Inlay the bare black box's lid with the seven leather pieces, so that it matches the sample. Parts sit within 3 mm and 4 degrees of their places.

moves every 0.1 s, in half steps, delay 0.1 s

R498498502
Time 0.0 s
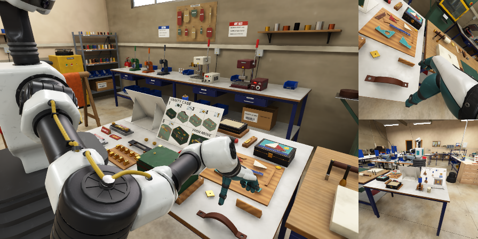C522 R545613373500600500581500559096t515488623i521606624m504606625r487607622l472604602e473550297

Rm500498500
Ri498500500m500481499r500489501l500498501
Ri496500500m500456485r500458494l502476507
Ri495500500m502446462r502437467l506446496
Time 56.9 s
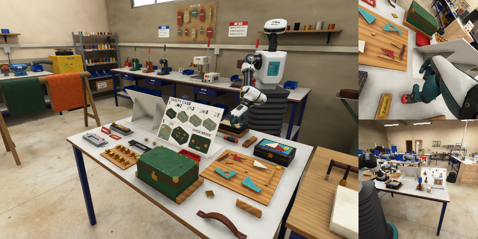C522 R592624527500600500411500454020t517522607i517571608m507544574r490541566l479540559e633602612

hold
hold
B502500502
B508500511
R502498500 B517500526
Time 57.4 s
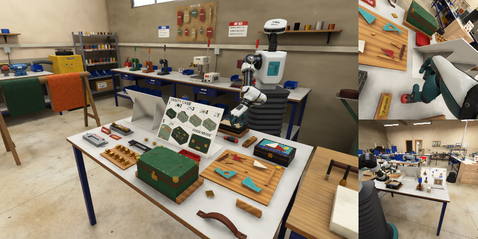C522 R593624526500600500412500453020t517522607i517571608m507544574r490541566l479540559e634602610

B527501541
B535501552
B540502558
B540502559
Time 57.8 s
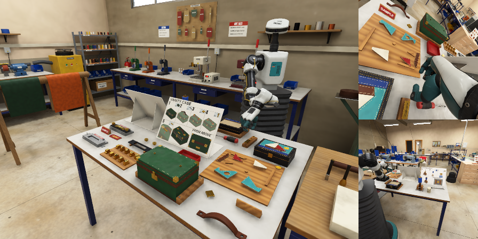C522 R608624507500600500417500444020t517522607i517571608m507544574r490541566l479540559e640602595

B537502555
B530501547
B522501534
B513500519
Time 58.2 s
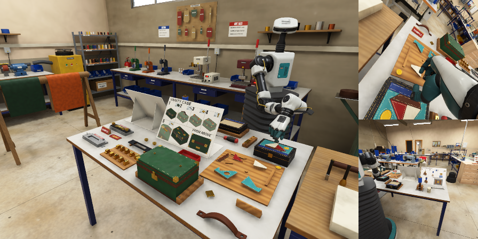C522 R640624476500600500428500431020t517522607i517571608m507544574r490541566l479540559e655603570

hold
hold
hold
hold
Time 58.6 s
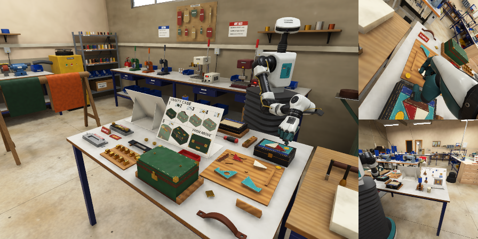C522 R643624474500600500430500429020t517522607i517571608m507544574r490541566l479540559e656603568

hold
R502500500
R500506502e496512501
R499524504e496530499
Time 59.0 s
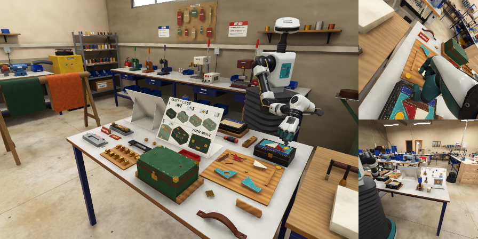C522 R643624474500600500430500429020t517522607i517571608m507544574r490541566l479540559e656603568

R501544504e498548498
R501552504e498554498
R502552502e498554498
R502544502e498552498
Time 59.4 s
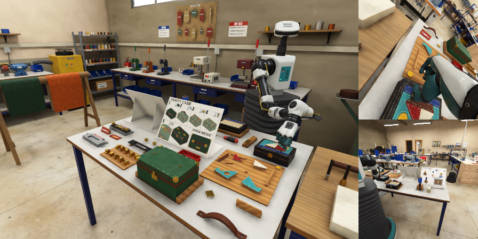C522 R643632474500600500429500429020t517522607i517571608m507544574r490541566l479540559e656610568

R502532502e497548494
Re499534492
hold
hold
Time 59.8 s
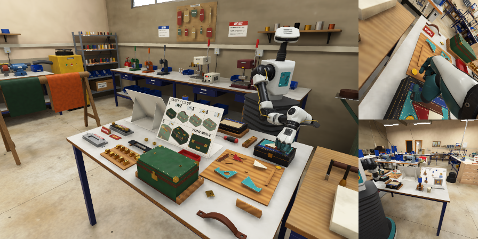C522 R643640474500600500429500429020t517522607i517571608m507544574r490541566l479540559e656620567

R501494504
hold
hold
R501482494500502500500
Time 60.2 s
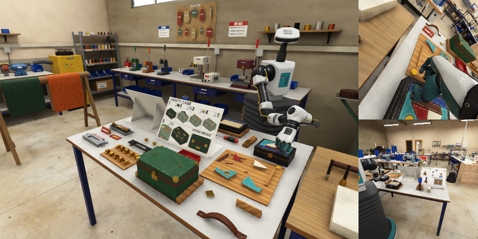C522 R643639474500600500429500429020t517522607i517571608m507544574r490541566l479540559e656620567

R504466483500504500500
R505464455500508500500
R508478428500512500500
R506492420500516500500
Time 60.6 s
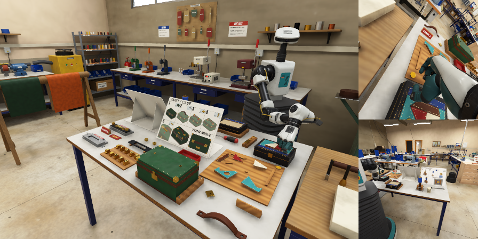C522 R643635468500600500427500432020t517522607i517571608m507544574r490541566l479540559e659611559

R506506430500514500500
R505516441498512500500
R505518455498508500500
R504520469498506500500
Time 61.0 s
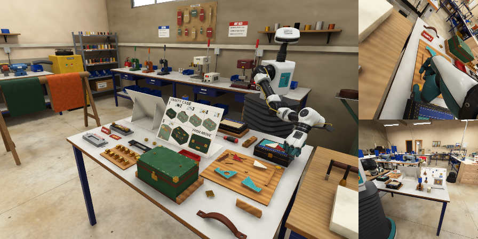C522 R644636455500600501421501438020t517522607i517571608m507544574r490541566l479540559e663599551

R502516484498504500500
hold
hold
hold
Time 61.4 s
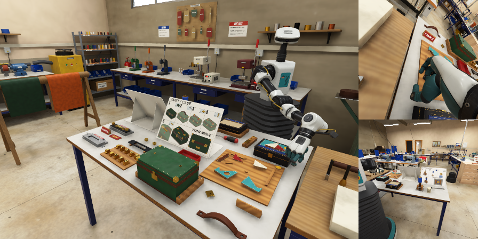C522 R645640450500600501419500441020t517522607i517571608m507544574r490541566l479540559e664591546

hold
hold
R503496506
hold
hold
